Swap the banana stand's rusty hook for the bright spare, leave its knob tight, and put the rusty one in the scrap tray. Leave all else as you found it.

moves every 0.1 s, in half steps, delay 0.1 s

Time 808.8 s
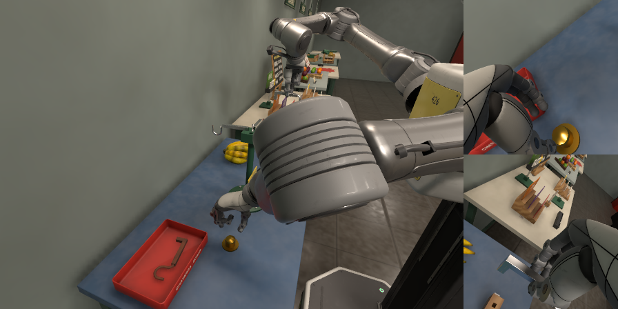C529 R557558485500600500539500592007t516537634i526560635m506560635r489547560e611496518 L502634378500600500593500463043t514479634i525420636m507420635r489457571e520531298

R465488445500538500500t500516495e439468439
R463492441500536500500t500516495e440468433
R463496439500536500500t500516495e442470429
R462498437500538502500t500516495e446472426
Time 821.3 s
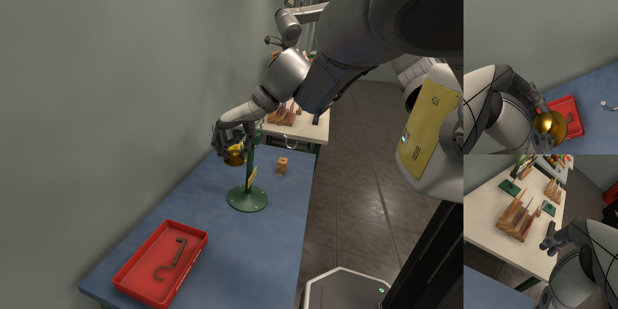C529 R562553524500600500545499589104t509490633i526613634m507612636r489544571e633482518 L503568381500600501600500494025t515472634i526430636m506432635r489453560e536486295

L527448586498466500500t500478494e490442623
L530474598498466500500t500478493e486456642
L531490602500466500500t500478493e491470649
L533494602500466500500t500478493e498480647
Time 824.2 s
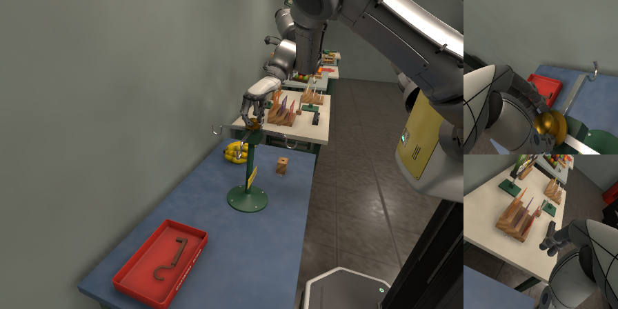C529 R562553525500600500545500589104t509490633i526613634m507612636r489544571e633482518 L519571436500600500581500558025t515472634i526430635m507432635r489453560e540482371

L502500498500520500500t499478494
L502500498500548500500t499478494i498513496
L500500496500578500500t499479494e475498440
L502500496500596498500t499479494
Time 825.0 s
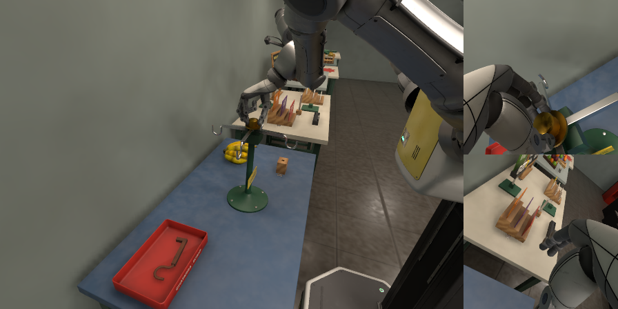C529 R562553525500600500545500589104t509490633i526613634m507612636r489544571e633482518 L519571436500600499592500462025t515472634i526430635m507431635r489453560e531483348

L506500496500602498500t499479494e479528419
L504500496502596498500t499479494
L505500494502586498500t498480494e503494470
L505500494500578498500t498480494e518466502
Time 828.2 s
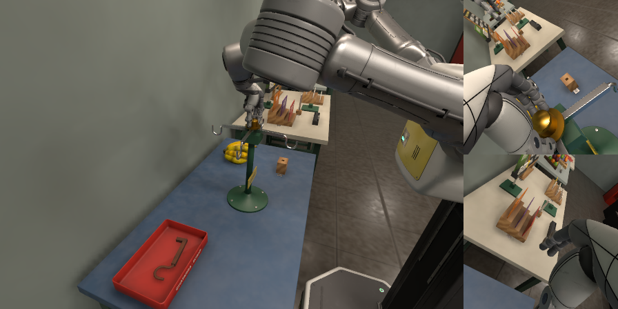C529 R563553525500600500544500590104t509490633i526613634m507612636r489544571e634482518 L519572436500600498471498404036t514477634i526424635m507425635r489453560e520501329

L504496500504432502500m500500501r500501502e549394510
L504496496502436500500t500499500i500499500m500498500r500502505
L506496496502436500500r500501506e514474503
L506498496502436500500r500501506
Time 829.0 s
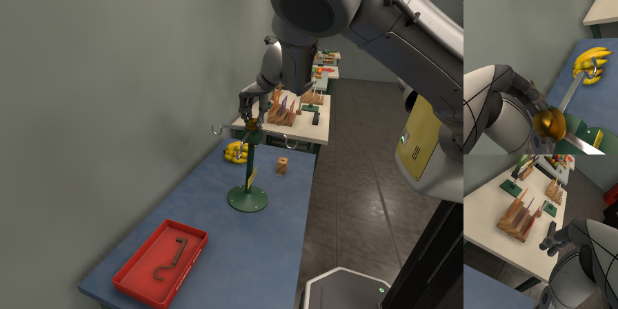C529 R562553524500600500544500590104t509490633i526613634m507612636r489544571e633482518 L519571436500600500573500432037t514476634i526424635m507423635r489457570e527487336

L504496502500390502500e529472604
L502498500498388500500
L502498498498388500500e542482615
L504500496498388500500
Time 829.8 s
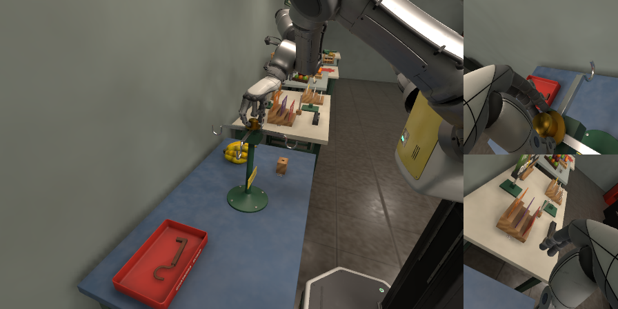C529 R562553525500600500544500590104t509490633i526613634m507612636r489544571e633482518 L519571437500600500581500558037t514476634i526423635m507423635r489456571e539482370

hold
Lt500499500m500501500
L502500498500502498500t501496500i500504500m500505500
hold
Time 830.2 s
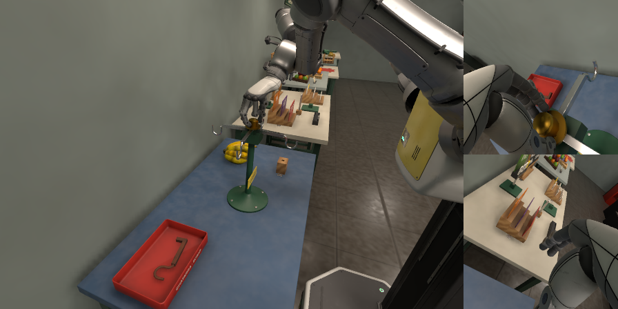C529 R562553525500600500544500590104t509490633i526613634m507612636r489544571e633482518 L519571436500600500581500558034t514475634i526424635m507424635r489456571e540482371

L502498498500502500500t501496500i500504500m500505500
L502498498500504500500t501496500i500504500m500505500
L502498498500504500500t500499500i500501500m500501500
L502498498500504500500t501491498i499504499m500505498r500500499
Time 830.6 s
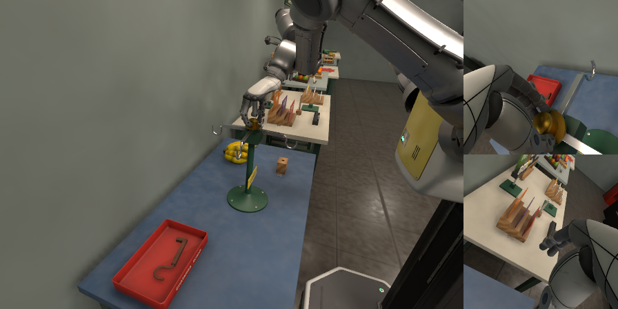C529 R563553525500600500544500590104t509490633i526613634m507612636r489544571e633482518 L519571437500600500583500556028t515472634i526428636m507428636r489456571e539482371

L502500498500512500500t501482495i499508497m499508496r500500497
L502500498500524500500t502478493i498511497m499511495
L502498496502554500500t502479494r500500497
L502498496502588500500t501479494i498512497m500511496r500500497
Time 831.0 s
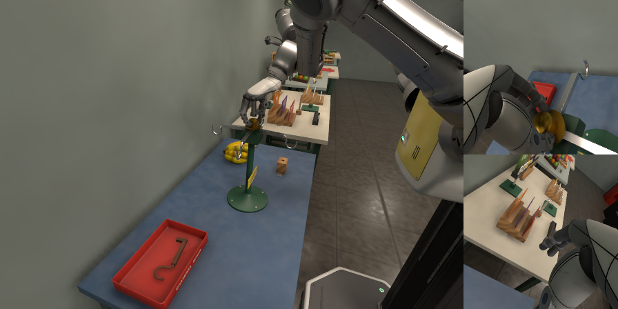C529 R563553525500600500544500590104t509490633i526613634m507612636r489544571e633482518 L520571437500600499590500544025t515470634i525428635m506429635r489456568e539482369

L500498496502606500500t501479494i499512497r500500497e462506407
L502498496500610500500t501479494r500500497
L502498498500610500500t501478493i499511497r500499497
L502500498502610498500t501479494r500499497e465536397
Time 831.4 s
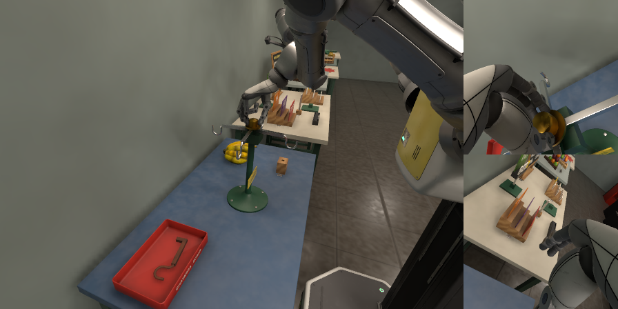C529 R562553525500600500544500590104t509490633i526613634m507612636r489544571e633482518 L519571436499600499590500457025t515470634i526429635m506429635r489456564e529485344

L502500498502610498500t501479493r500499497
L502500496500610498500t501479493e490514435
L502500496502596498500t501479493r500499498e510484471
L502500498502574498500t501480494
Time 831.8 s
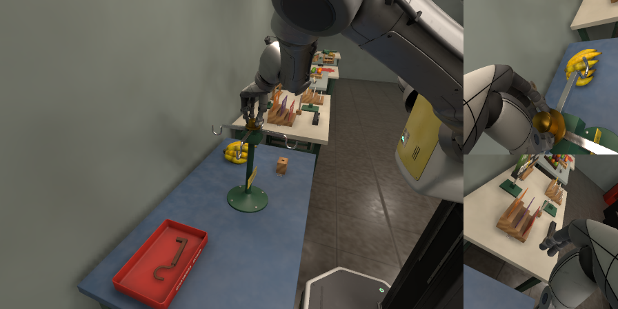C529 R562553525500600500544500590104t509490633i526613634m507612636r489544571e633482518 L519571436499600499540499408025t515470634i526428635m506429635r489455561e527488332

L500498498502562498500t501479494r499498499e503494508
L500498500500562500500t501479494e469556491
L502500500500570500500t501479493e442618481
L502500498500576498500t501478493i498510497e439646491
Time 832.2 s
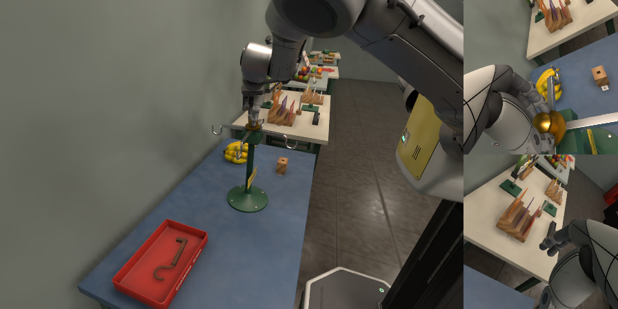C529 R563553525500600500544500590104t509490633i526613634m507612636r489544571e633482518 L519571437499600500484500401025t515471634i526429635m506430635r488453560e523496328

L502500498500584498500t501478493
L502500498498598498500t501478493
L502498498498608498500t500479494
L502498498498612498500t500479494e497558609
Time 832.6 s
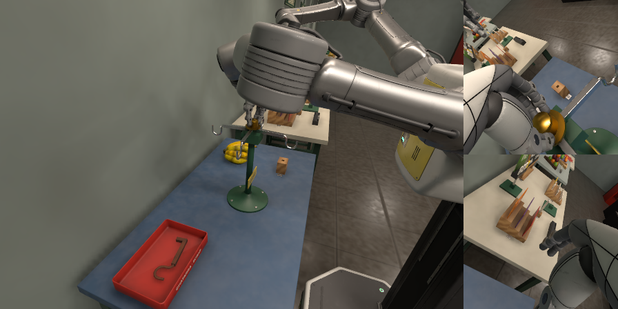C529 R563553525500600500544500590104t509490633i526613634m507612636r489544571e634482518 L519571436499600500423500436025t515471634i526429635m506430635r488453560e516518338

L504500498498612500500t500478494
L504500498498612500500t500478494e523514625
L504498498498590500500t500478493m500509497
L504498498496546500500t500478493
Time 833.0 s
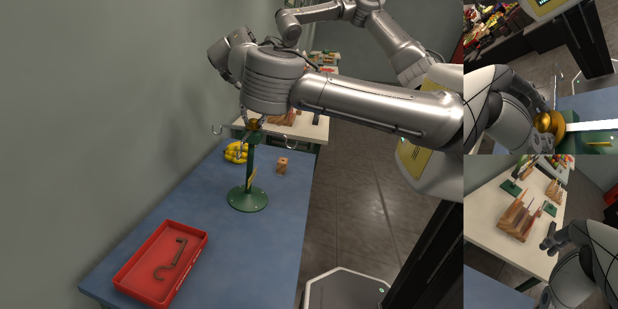C529 R562553525500600500544500590104t509490633i526613634m507612636r489544571e633482518 L519571436501600502400500507025t515471634i525429635m506430635r488453560e519522359

L504498498496514500500t500478493
Lt500478493
Lt500478493
Lt500488497i499506499m500505498
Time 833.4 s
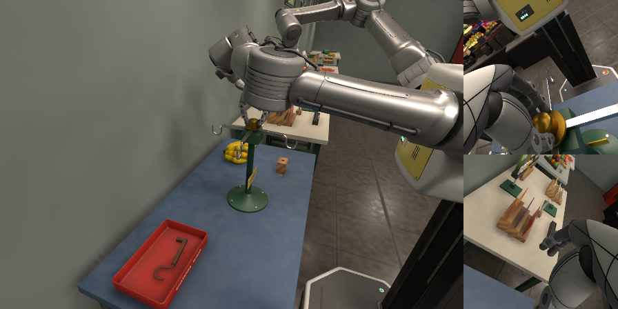C529 R562553525500600500544500590104t509490633i526613634m507612636r489544571e633482518 L519571436501600501401501514025t515471634i525429635m506430635r488453560e520522362

L504498498498498502500t500499500i500501500m500501500
L504498498500490502500t500501500i500499500m500499500
L502498498500478500500e497496486
L500500496498456500500i500499500m500498500
L502498496500422502500t500500499i500498500
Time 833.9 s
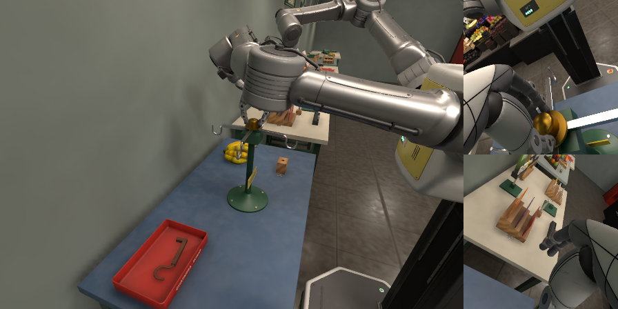C529 R563553525500600500544500590104t509490633i526613634m507612636r489544571e634482518 L520571437500600500400500501029t515474634i526428635m506429635r488453560e518521357

L501498494500398502500t500503500i500496500m500496500e484480401
L501498492502390500500i500497500e493462394
L501496494502390500500m500497500e504448401
L502496496502392500500i500499500m500498500r500502505
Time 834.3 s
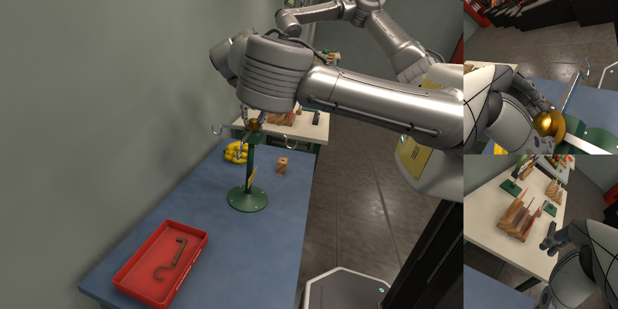C529 R562553525500600500544500590104t509490633i526613634m507612636r489544571e634482518 L519572437499600499419499441034t514476634i526425635m507426635r488453560e516516340

L502498498502398500500t500499500m500498500r501503507e525416446
L502498498504416500500t500499500i500499500r501503507
L502496498504430502500r500501506e542402498
L502498496502434502500
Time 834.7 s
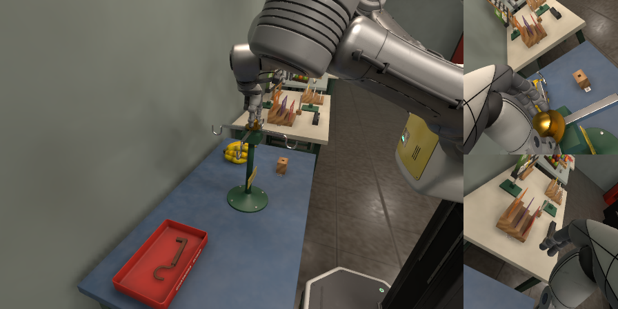C529 R563553525500600500544500590104t509490633i526613634m507612636r489544571e633482518 L519572437500600499486499401036t514476634i526423635m507423635r489456567e524493329

L504498496500434502500r500500503e519462506
L506498496500432502500
L500500496502430502500
L500500498502418500500
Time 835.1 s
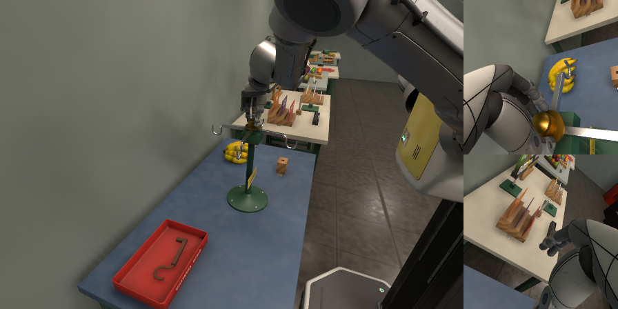C529 R563553525500600500544500590104t509490633i526613634m507612636r489544571e633482518 L520571436500600499530499404036t514476634i526423635m507423635r489456571e526488329

L502498500502402500500
L504496502500392502500e513482581
L504496500500390502500e529470604
L502498500498388502500
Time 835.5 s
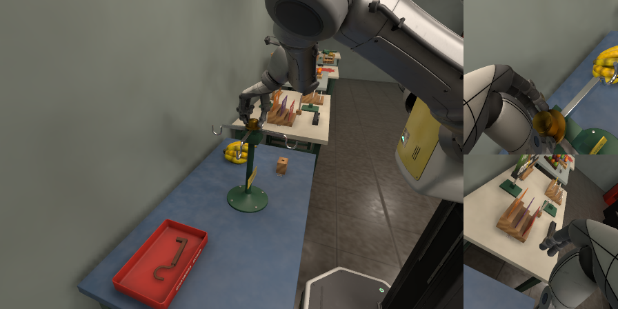C529 R562553525500600500544500590104t509490633i526613634m507612636r489544571e633482518 L519571436501600501589499455036t514476634i526423635m507423635r489456571e528486345

L502498498498388502500e538482615
L502498496498388500500
L502498496498390500500e539502603
L506500496496422500500
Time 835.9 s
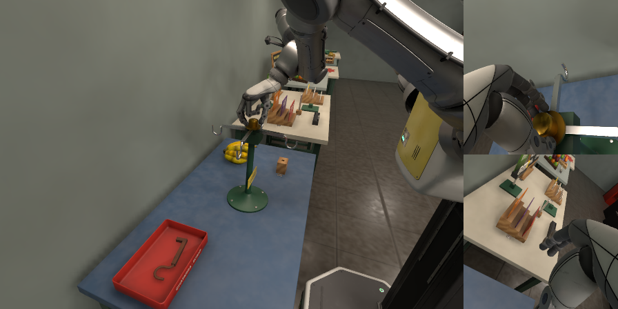C529 R563553525500600500544500590104t509490633i526613634m507612636r489544571e633482518 L519571437500600501593499537036t514476634i526423635m507423635r489456571e536484366

L506498497496468500500
L504498496
hold
hold
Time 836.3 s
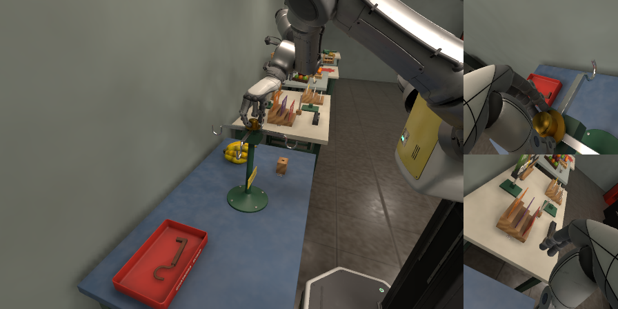C529 R563553525500600500544500590104t509490633i526613634m507612636r489544571e633482518 L520571436500600500581500558036t514476634i526423635m507423635r489456571e538484370

hold
Lt500498500i500502500m500502500
L502498498500502500500t501495500i500505500m500505500
hold
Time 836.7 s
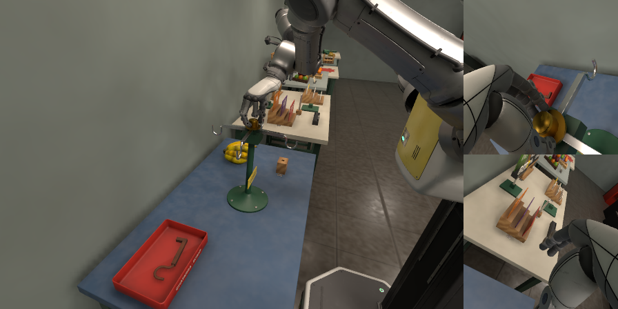C529 R563553525500600500544500590104t509490633i526613634m507612636r489544571e633482518 L520572437500600500581500558035t514475634i526424635m507423635r489456571e538484370

L502498496500502500500t501496500i500505500m500505500
L502498496500504500500t500501500i499500500m500505500
L502498498500506500500t500499500i500501500m500501500
L502500498502514500500t501490498i499505499m500503498r500500499
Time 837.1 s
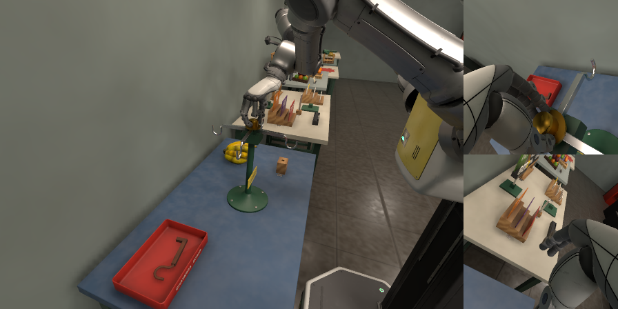C529 R562553525500600500544500590104t509490633i526613634m507612636r489544571e633482518 L520571436500600499583501556029t515473634i525427636m507429636r489456571e538484370

L502500498502528500500t502481495i499509498m500507497r500500497
L500498496500562500500t501484496
L500498498500594500500t501484496i499510498m500508498r500500497e469502422
L500498498502608500500t501483495i499510497m500508497r500500497
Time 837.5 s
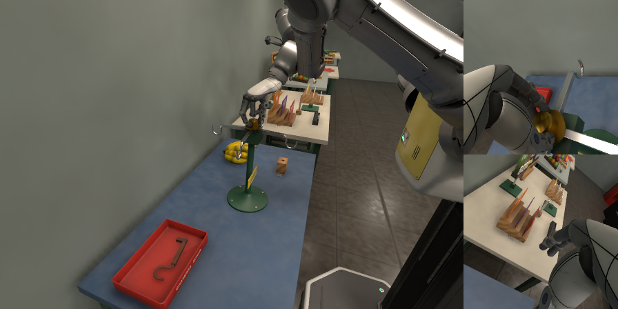C529 R563553525500600500544500590104t509490633i526613634m507612636r489544571e633482518 L520572436500600499597500524026t515470634i525428636m506429635r489456568e534484359

L502498498502610498500t501481494i499511497m500509497r500500497
L502498498500610498500t502478493m500509496r500500497e463530395
L504498498502610498500t502477493i499512497m500510496r500499497
L504500498502612498500t502477493r500499497e481526413
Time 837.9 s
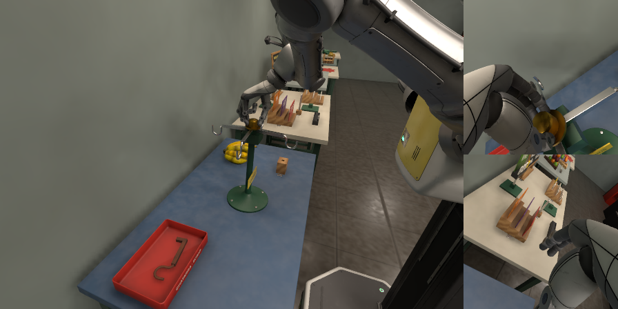C529 R562553525500600500544500590104t509490633i526613634m507612636r489544571e633482518 L519572436500600499583499445025t515470634i526428635m507430635r489456565e526489337

L504500498502608498500t502478493r500499497
L504500498502590498500t502478493r500499498e510482477
L504500498502572498500t501478493i498512496
L502498500500564500500t501478493r500498499e498504504
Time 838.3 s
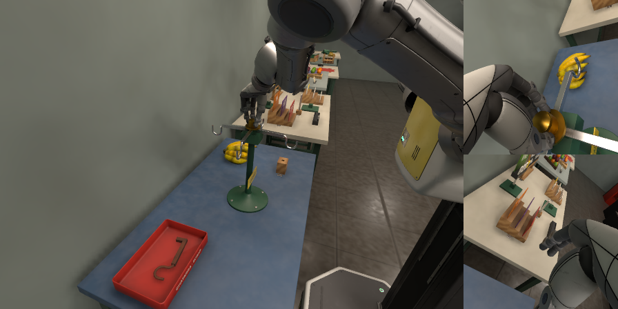C529 R562553525500600500544500590104t509490633i526613634m507612636r489544571e634482518 L519572436500600499524499403025t515470634i526428636m507429635r489455561e528486330

L502498500500564500500t501478493e465568491
L504500500500572498500t502477493i498511497e444622485
L504500498500578496500t502477493e446638505
L504498498498590496500t502477493
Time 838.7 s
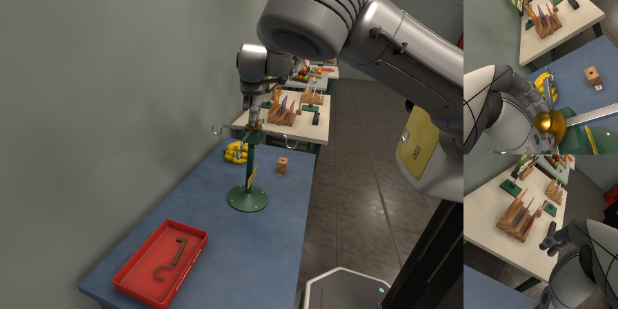C529 R563553525500600500544500590104t509490633i526613634m507612636r489544571e633482518 L519572436499600500473500404025t515471634i526429635m507430635r489453560e519506328

L504498498498602498500t502477493
L506498497498610498500t502478493
L506498497498612498500t502478493e502550614
L506498497498612498500t502478493
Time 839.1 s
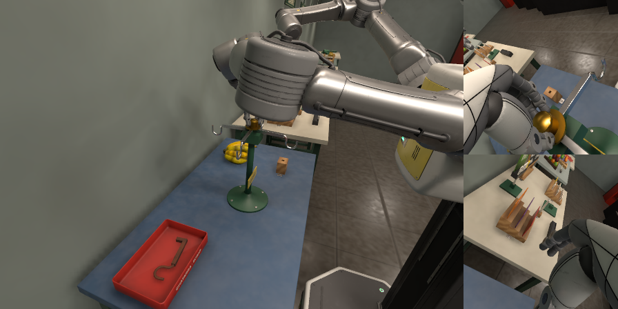C529 R563553525500600500544500590104t509490633i526613634m507612636r489544571e634482518 L519572437499600501420499441025t515470634i526428635m507430635r489453560e516520339

L506498496496610498500t501478493e525508626
L506498496496578498500t501478493
L506498496496534500500t501478493
Lt501478493
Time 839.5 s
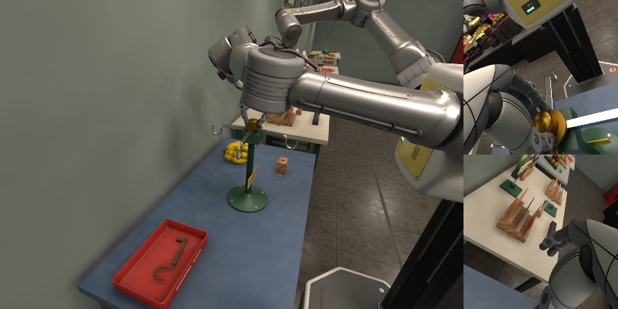C529 R562553525500600500544500590104t509490633i526613634m507612636r489544571e633482518 L519572437500600501401500512025t515470634i526429635m507430635r489453560e519523361

L503498494498502500500t502477493
L504498496t502477493
Lt501480494i499511497m499508497
L504498496498498500500t500491498i499505499m500504499
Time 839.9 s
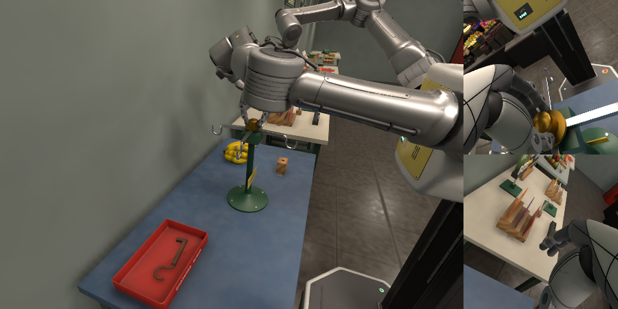C529 R562553525500600500544500590104t509490633i526613634m507612636r489544571e633482518 L519572437500600501401500514025t515470634i526429635m507430635r489453560e519523361

L504498496498496500500t500501500i499500500m501500500
L504498496500488500500i500499500m500499500
L504498496500474500500i500499500m500499500
L502498496500446500500t500499500i500498500m500499500e490492451
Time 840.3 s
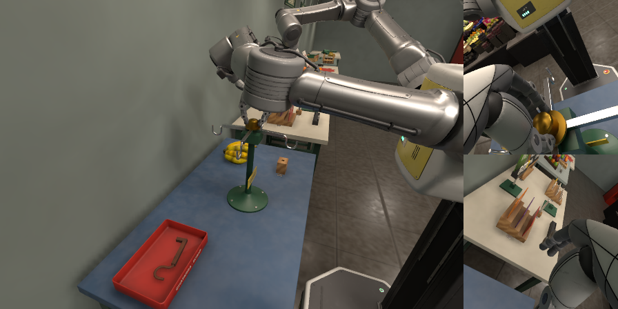C529 R563553525500600500544500590104t509490633i526613634m507612636r489544571e633482518 L520572437500600500400500507029t515473634i526428635m507429635r489453560e519523359

L502498496500414500500t500500499i500497500m500498500
L501498494502394500500t500502499i500496500m500496500e485476397
L501498494502388500500t500503500m500496500
L502496496502390500500e506446405
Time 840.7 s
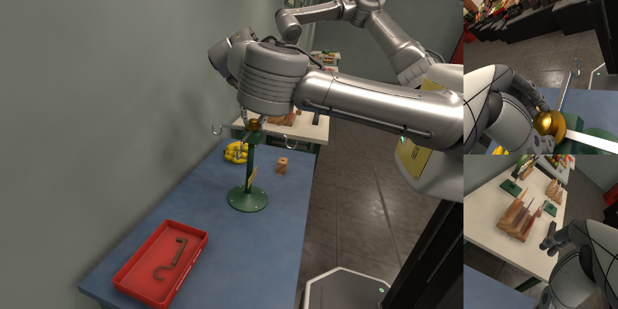C529 R562553525500600500544500590104t509490633i526613634m507612636r489544571e633482518 L519572437499600499411499454032t515474634i526425635m507427635r489453560e516519344

L502496498504392500500t500501500r500502505
L502496498504402502500m500499500e528412449
L504496498504420502500t500499500r500501506e537400483
L504496498504430500500r500501506
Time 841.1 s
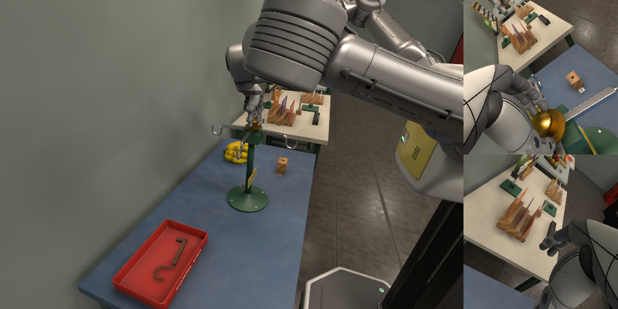C529 R563553525500600500544500590104t509490633i526613634m507612636r489544571e634482518 L519572437499600499478499403037t514476634i526423636m507423635r489455565e522497328

L504498496502432500500
L504500496500432500500r500501504e506488501
L504500498502430500500r500501502
L500498498502422502500
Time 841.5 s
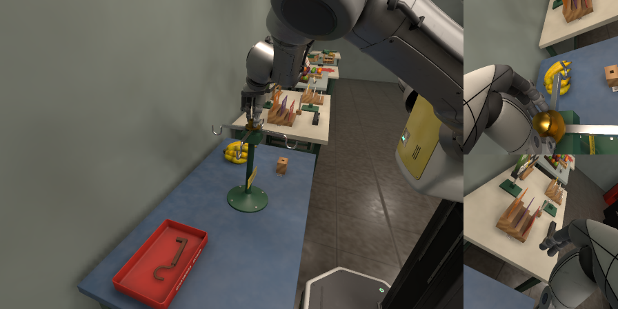C529 R563553525500600500544500590104t509490633i526613634m507612636r489544571e633482518 L520572436500600499522498403036t514476634i526423636m507423635r489456570e526490329

L502498498502408502500
L504498500502396502500e508488572
L504498502500390502500
L502498500498388502500e529470610
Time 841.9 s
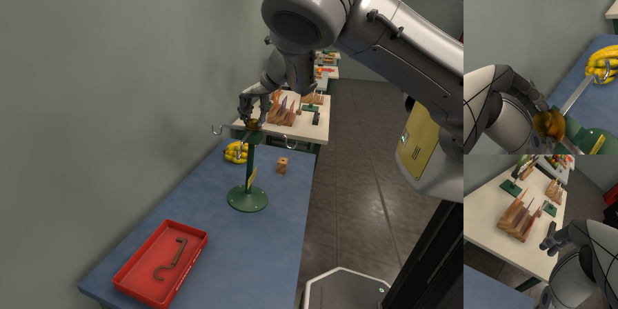C529 R562553525500600500544500590104t509490633i526613634m507612636r489544571e633482518 L519572436501600501584500446036t514476634i526423636m507423635r489457571e526489342

L502498498498388500500
L502498496498390500500e540484611
L502498496498390500500
L504498498496402500500
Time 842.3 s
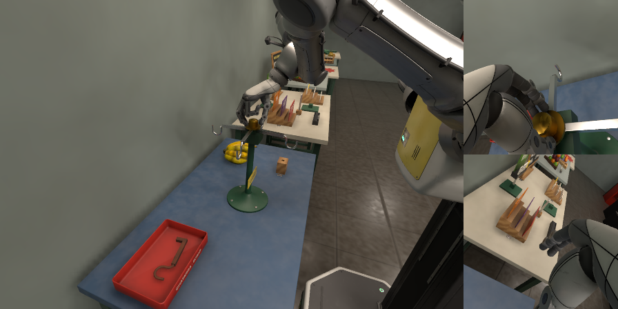C529 R562553525500600500544500590104t509490633i526613634m507612636r489544571e633482518 L519572437500600501597499526036t514476634i526423636m507423635r489457571e534486363

L506498497496444500500
L504498496498482500500
hold
hold
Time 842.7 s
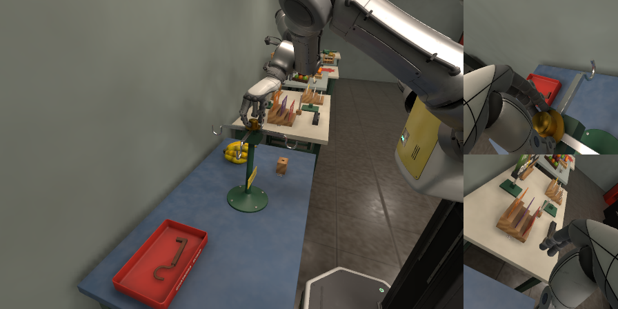C529 R562553525500600500544500590104t509490633i526613634m507612636r489544571e633482518 L519572437500600500581500558036t514476634i526423636m507423635r489457571e536486369

hold
Li500501500m500501500
L502500498500502500500t501496500i500505500m500504500
L502498498500504500500m500505500
